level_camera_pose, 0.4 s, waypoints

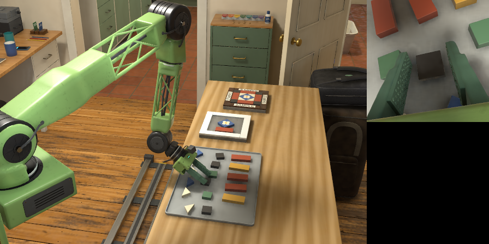R 83 1036 1390, 77 58 -27, -33 -1 -94, 46. Base. Camera 1886, -1 49 87, 100 1 0
R521759598577558473467499406046 B500500500

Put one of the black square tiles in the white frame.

R521761598577558473467500406046
